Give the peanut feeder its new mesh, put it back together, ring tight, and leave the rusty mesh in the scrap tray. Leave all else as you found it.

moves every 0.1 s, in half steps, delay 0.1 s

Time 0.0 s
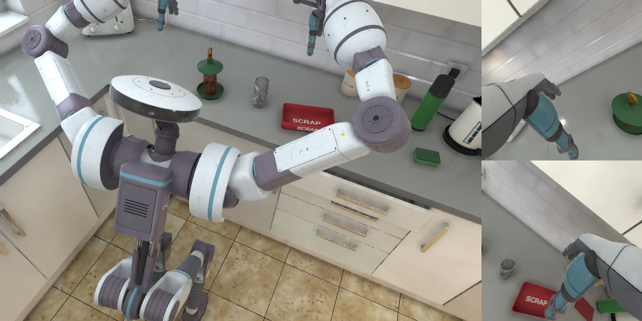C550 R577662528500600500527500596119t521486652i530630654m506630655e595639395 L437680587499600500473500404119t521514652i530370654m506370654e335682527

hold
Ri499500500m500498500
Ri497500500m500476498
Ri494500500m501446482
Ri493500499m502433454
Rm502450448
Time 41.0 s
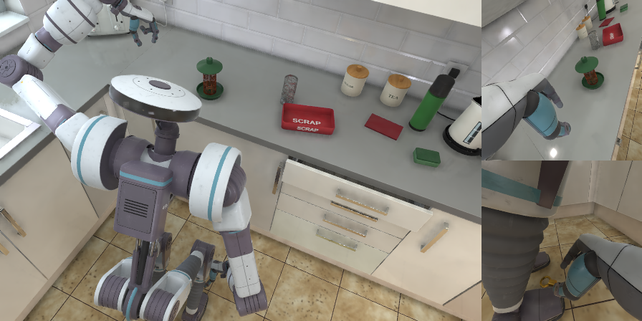C550 R477951417457581460433501575023t521528654i522588655m509554593e528820354 L413703583500600500413500451024t521472654i522411655m509446593e311703511

hold
hold
hold
R499500498
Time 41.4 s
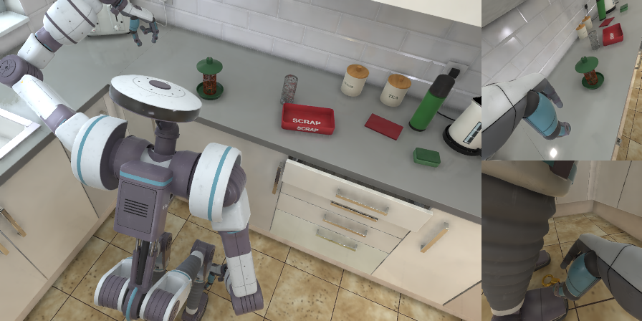C550 R475954416456581461435501576023t521528654i522588655m509554593e526821355 L413703583500600500413500451024t521472654i522411655m509446593e311703511

hold
R499504498500502500500t500502500i500498500
R498508497500504500500
R493514490500508500500
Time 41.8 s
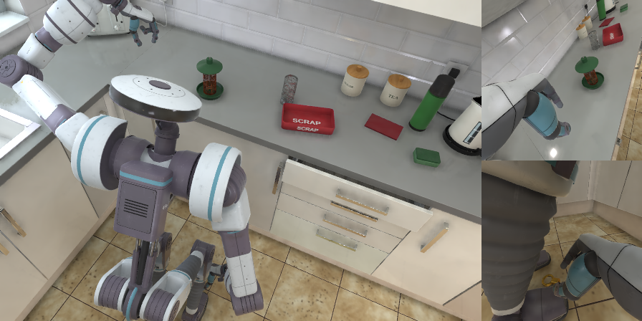C550 R475954416456581461435501576022t521528654i522588655m509554593e526821354 L413703583500600500413500451024t521472654i522411655m509446593e311703511

R490522488500510500500
R489526486500508500500
R488524489
R490516492500502500500
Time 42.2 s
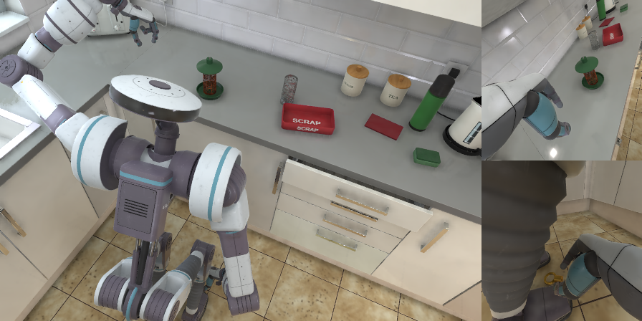C550 R473958414454581464439501580020t521530654i522586655m509554593e522822355 L413703583500600500413500451024t521472654i522411655m509446593e311703511

R494512494
hold
R497502499
hold
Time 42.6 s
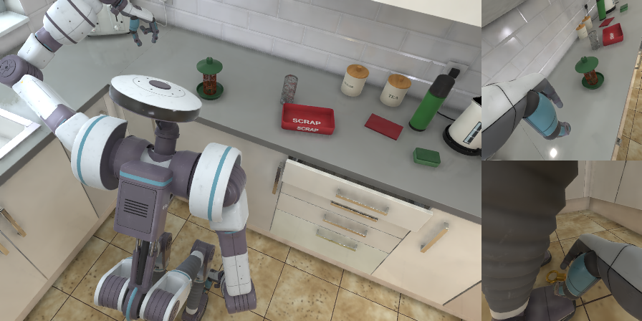C550 R472961412453581464440501580020t521530654i522586655m509554593e520823356 L413703583500600500413500451024t521472654i522411655m509446593e311703511

hold
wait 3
R500502500
hold
hold
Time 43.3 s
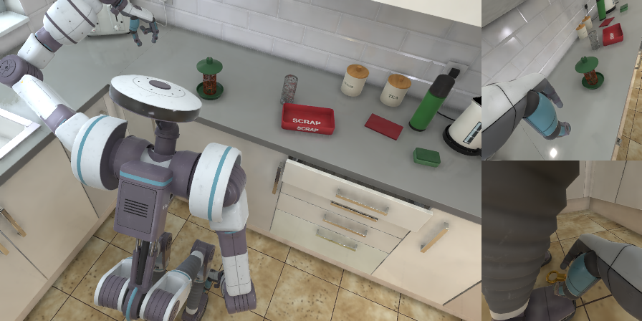C550 R472961412454581464440501580020t521530654i522586655m509554593e520823356 L413703583500600500413500451024t521472654i522411655m509446593e311703511

hold
hold
Re527498504
Re550496511
Re563494516
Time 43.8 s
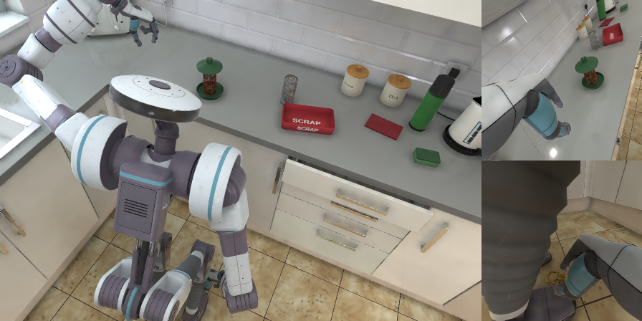C550 R471961412454581464440501580020t521530654i522586655m509554593e522823356 L413703583500600500413500451024t521472654i522411655m509446593e311703511

Re561494520
Re558494524
Re551494524
Re548494526
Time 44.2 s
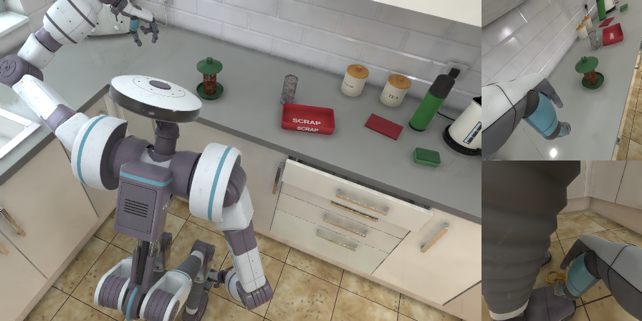C550 R472961412454581464440502580020t521530654i522586655m509554593e534822360 L413703583500600500413500451024t521472654i522411655m509446593e311703511

Re549494532
Re551494538
R502500499e550494541
Re546496542
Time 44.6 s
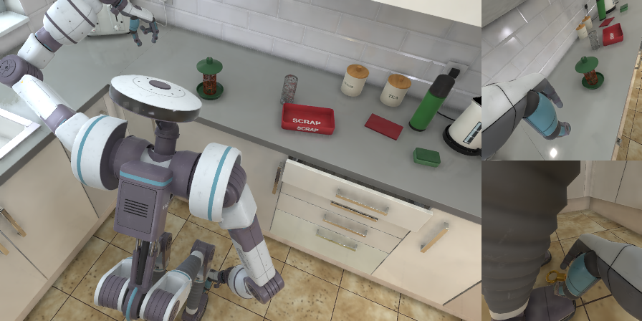C550 R472961412454581464440501580020t521530654i522586655m509554593e544821367 L413703583500600500413500451024t521472654i522411655m509446593e311703511

Re542496542
R500498500e536496541
Re532496541
Re527496542
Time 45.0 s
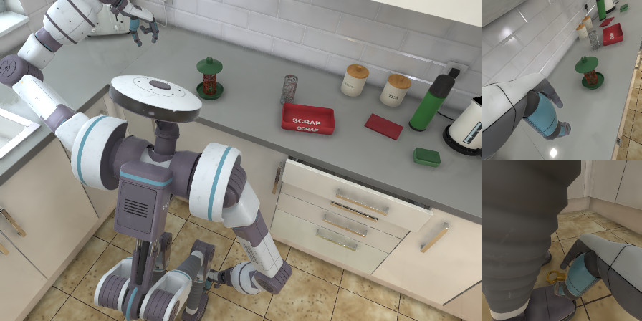C550 R472961412454581464440501580020t521530654i522586655m509554593e552820375 L413703583500600500413500451024t521472654i522411655m509446593e311703511

R500500500e525496543
R499500498e522498541
Re519498540
R502500499e518498539
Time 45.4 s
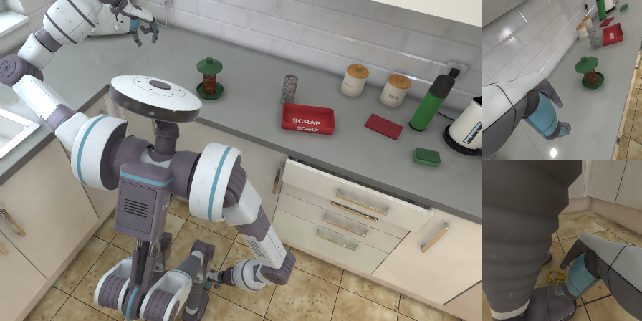C550 R472961412454581464440501580020t521530654i522586655m509554593e557819384 L413703583500600500413500451024t521472654i522411655m509446593e311703511

Re516498540
Re513498539
Re512498540
Re510498541
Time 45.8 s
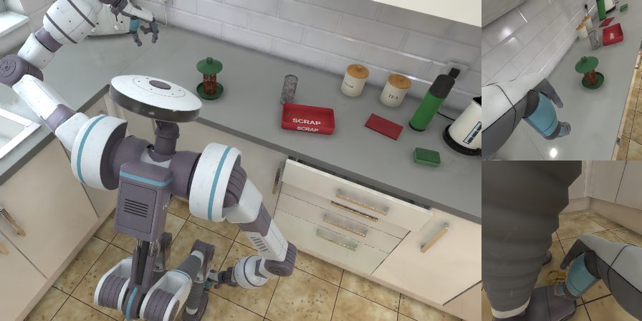C550 R472961412454581465440501580020t521530654i522586655m509554593e561818391 L413703583500600500413500451024t521472654i522411655m509446593e311703511

Re509498540
Re507498541
Re507500536
R500500500e505500533
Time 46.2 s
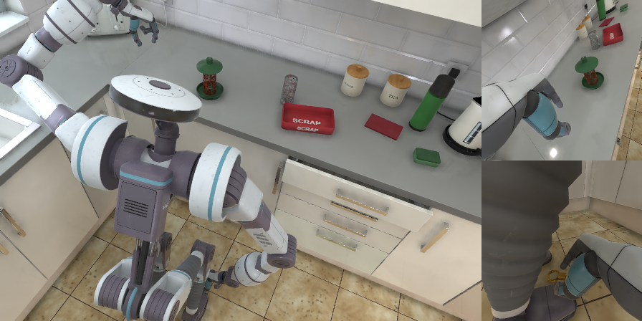C550 R472961412454581465440501580020t521530654i522586655m509554593e562818399 L413703583500600500413500451024t521472654i522411655m509446593e311703511

Re503498534
Re501498538
Re500498540
R499500498e500500540
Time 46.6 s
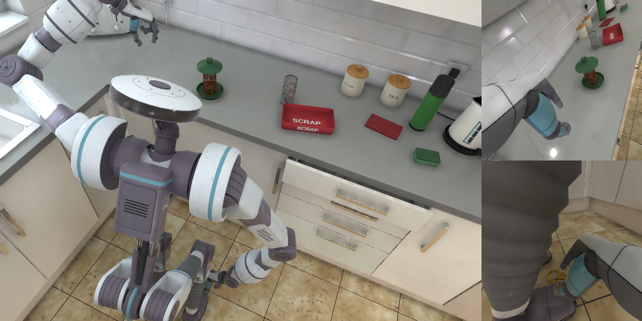C550 R472961412454581465440501580020t521530654i522586655m509554593e563818406 L413703583500600500413500451024t521472654i522411655m509446593e311703511

R500500500498500501500e498500542
hold
hold
hold
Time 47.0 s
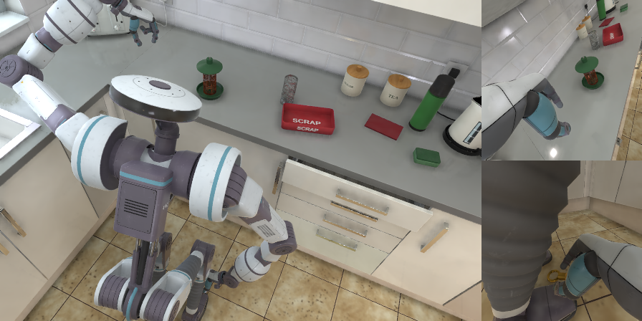C550 R472961412453581464440501580020t521530654i522586655m509554593e563817413 L413703583500600500413500451024t521472654i522411655m509446593e311703511

hold
Rt500504500i500497500
Rt500506500i500495500
Ri501495500
Rt500505500i501495500
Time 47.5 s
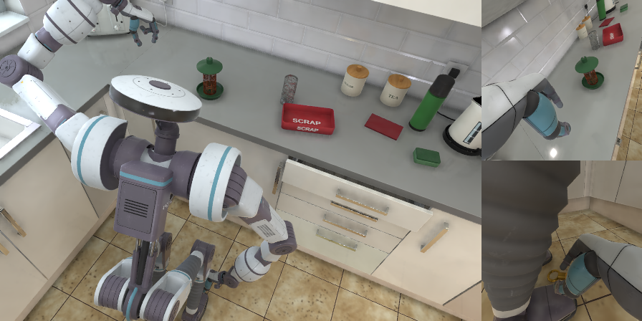C550 R472961412453581464440501580014t521534654i523583655m509554593e563817413 L413703583500600500413500451024t521472654i522411655m509446593e311703511

Rt500505500i501495500
Rt500505500i500495500
Rt500505500i500495500
Rt500505500i500495500
